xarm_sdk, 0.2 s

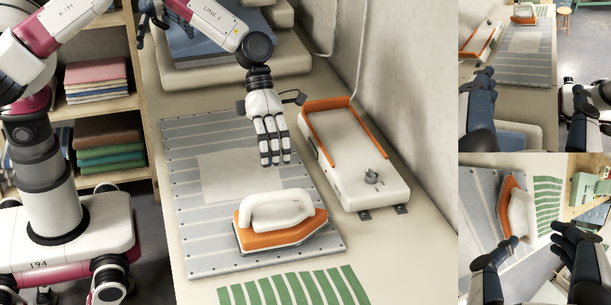R 603 -449 1049, 0 -65 -76, 0 -76 65, 54, tips 0 -37 145, 23 35 146, 0 35 146, -23 35 146. L 443 121 1090, 13 -79 -59, -99 -7 -13, 126, tips 0 76 145, 23 -74 147, 0 -74 147, -23 -74 147. Camera 364 -1320 1756, 13 78 -61, 98 -20 -4
right.set_servo_cartesian([603.3, -449.1, 1049.0, 139.8, 0.3, -0.1])
right.set_gripper_position(361)
right.move_thumb(0.0, -36.5, 144.5)
right.move_index(23.0, 34.7, 146.1)
right.move_middle(0.0, 34.7, 146.1)
right.move_ring(-23.0, 34.7, 146.1)
left.set_servo_cartesian([443.0, 121.0, 1090.3, -167.7, -52.5, -95.9])
left.set_gripper_position(850)
left.move_thumb(0.0, 75.8, 144.9)
left.move_index(23.0, -74.1, 146.5)
left.move_middle(0.0, -74.1, 146.5)
left.move_ring(-23.0, -74.1, 146.5)

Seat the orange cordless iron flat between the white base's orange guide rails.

right.set_servo_cartesian([603.5, -448.9, 1038.4, 139.9, 0.1, -0.1])
right.set_gripper_position(362)
right.move_thumb(0.0, -37.0, 144.6)
right.move_index(23.0, 35.1, 146.2)
right.move_middle(0.0, 35.1, 146.2)
right.move_ring(-23.0, 35.1, 146.2)
left.set_servo_cartesian([442.4, 120.9, 1078.2, -166.8, -52.5, -96.5])
